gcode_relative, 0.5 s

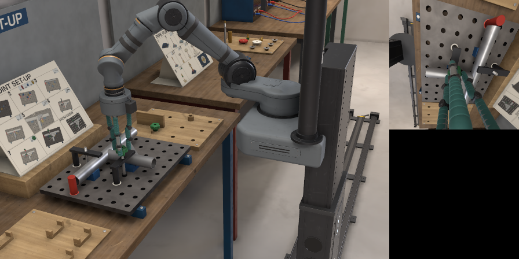R 539 218 140, 0 0 -100, 59 80 0, 37. Base. Camera -300 1414 917, 38 -81 -45, -91 -41 -4

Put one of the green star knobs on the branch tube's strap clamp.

G91 G1 X0.3 Y0.2 Z-6.2 A0.3 B0.2 C-32.8 S28.4
